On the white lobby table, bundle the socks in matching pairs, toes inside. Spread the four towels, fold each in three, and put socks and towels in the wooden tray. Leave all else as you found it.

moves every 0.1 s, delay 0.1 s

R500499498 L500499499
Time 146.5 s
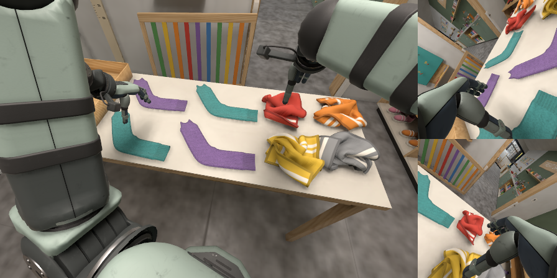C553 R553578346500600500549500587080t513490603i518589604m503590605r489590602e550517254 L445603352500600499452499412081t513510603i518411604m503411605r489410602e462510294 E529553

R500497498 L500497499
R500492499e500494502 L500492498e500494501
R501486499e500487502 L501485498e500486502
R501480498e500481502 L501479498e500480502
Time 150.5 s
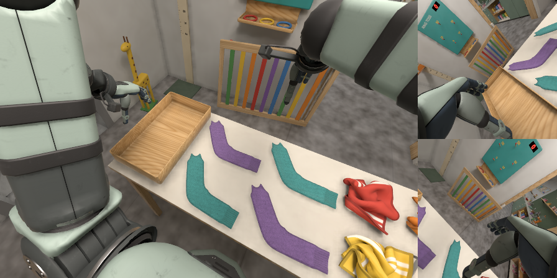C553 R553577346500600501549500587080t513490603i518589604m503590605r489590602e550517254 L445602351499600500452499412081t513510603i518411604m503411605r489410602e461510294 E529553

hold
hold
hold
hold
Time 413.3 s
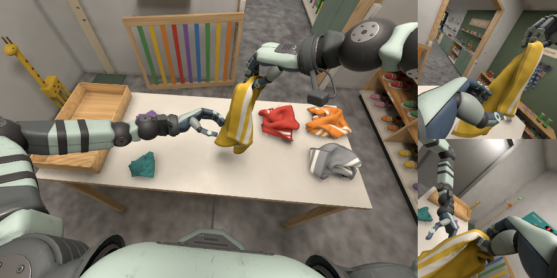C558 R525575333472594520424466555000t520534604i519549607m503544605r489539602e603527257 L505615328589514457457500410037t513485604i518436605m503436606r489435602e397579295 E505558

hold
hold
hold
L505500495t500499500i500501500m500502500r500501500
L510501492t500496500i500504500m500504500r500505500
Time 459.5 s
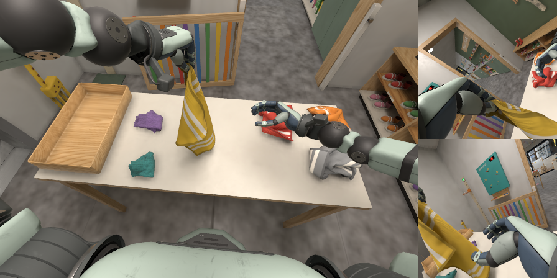C558 R536611336403521492492500600040t513513605i518566605m503566605r490566602e619569263 L488571340520594528446534423000t513468606i517455606m502460607r489462602e402529280 E505558

R473504497500489501500t500498500i500502500m500502500r500502500
R467505496500487501500
R467504496500487501500
R467504496500487501500
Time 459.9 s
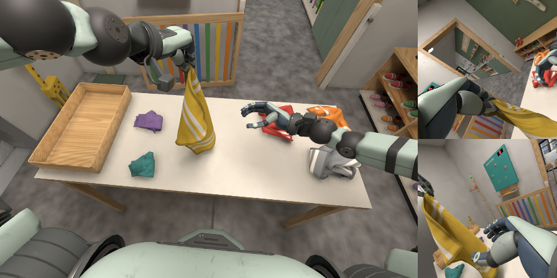C558 R527612335404520480480500598043t512512605i518567605m503567605r490567602e614570271 L488571340520594528446534423000t513468606i517455606m502460607r489462602e402529280 E505558

R468504496500487501500
R468504495500487501500
R470504496500488501500
R481502497500493501500
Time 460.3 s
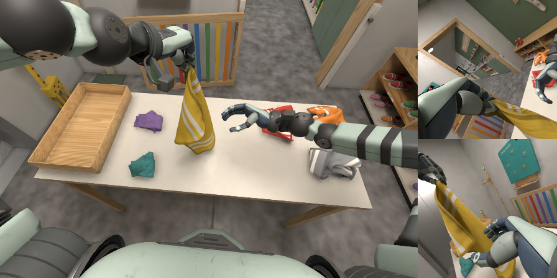C558 R513614333409518462461500592043t512511605i518568605m503567605r490568602e606572282 L488571340520594528446534423000t513468606i517455606m502460607r489462602e402529279 E505558

hold
R500499498500500500500
hold
hold
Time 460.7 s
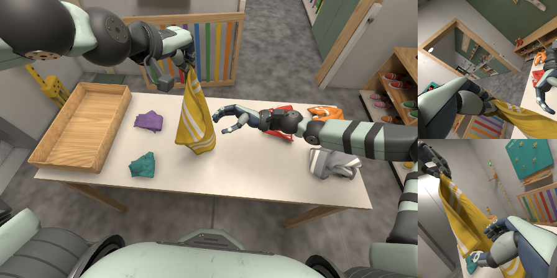C559 R509615332412518456456500590043t512511605i518568605m503567605r490568602e602573285 L488571340520594528446534423000t513468606i517455606m502460607r489462602e402529279 E505558

hold
hold
hold
hold
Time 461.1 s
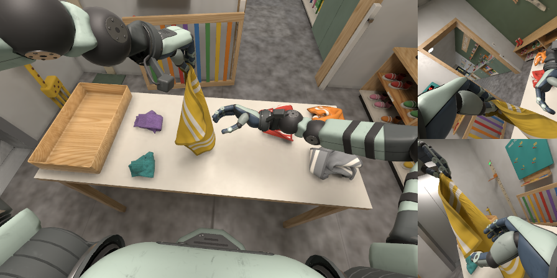C559 R509615332412518456456500590043t512511605i518568605m503567605r490568602e602573285 L488571340520594528446534423000t513468606i517455606m502460607r489462602e402529279 E505558

hold
hold
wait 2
R497488496499506502500
R494476493499512503500
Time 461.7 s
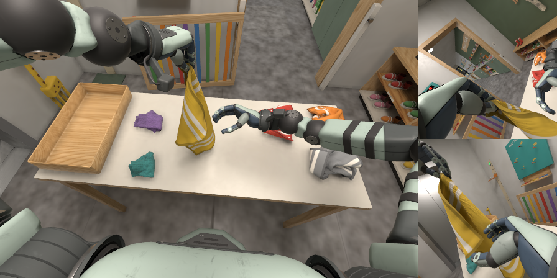C559 R509615332412518456456500590043t512511605i518568605m503567605r490568602e602573285 L488571340520594528446534423000t513468606i517455606m502460607r489462602e402529279 E505558

R494470492499514503500
R494470492499514504500
R493470492499514504500
R492472492499513504500e508496491
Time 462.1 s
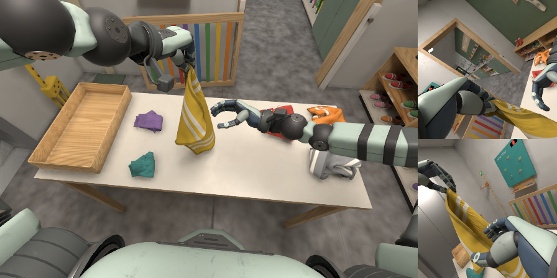C558 R506602330404512476476500597043t512511605i518568605m503567605r490568602e608568279 L488570340520594528446534423000t513468606i517455606m502460607r489462602e402529280 E505558

R488482494499508502500
R485494496499503501500
R483499497
R484500497500499500500
